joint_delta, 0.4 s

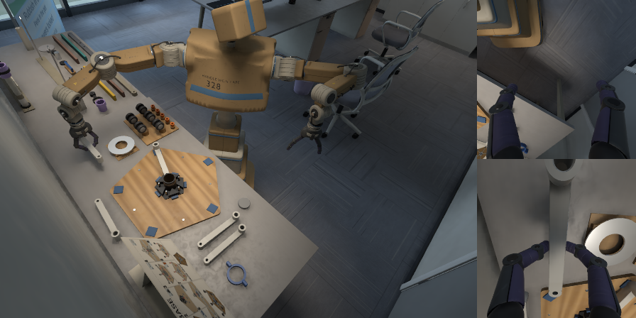R joints 95 61 -115 46 -74 16 -64, 363 -629 78, 0 0 -100, -77 63 0, 19, tips 0 -17 145, 0 18 146. L joints 131 66 -124 125 -83 14 55, 300 402 183, 0 0 -100, 0 100 0, 126, tips 0 75 146, 0 -74 147. Torso joints 501. Base. Camera 1153 83 1067, -64 1 -76, -9 99 9

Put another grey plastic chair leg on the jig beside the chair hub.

R570501486647474465286485t500533480i500452467 L500500500499500500500500i500500500 B500500500
